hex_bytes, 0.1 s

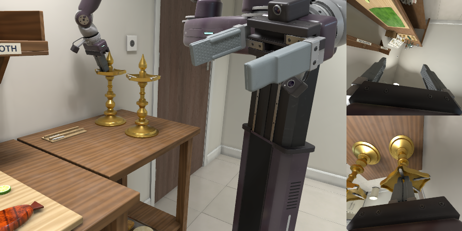R -293 152 1210, 24 91 35, -82 0 57, 6. L 60 27 318, -86 31 -41, 47 13 -88, 94. Base. Camera 403, 1 28 96, 100 -5 0

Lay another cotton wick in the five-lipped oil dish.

80480080B800800800FFF800800800800800800000800800800
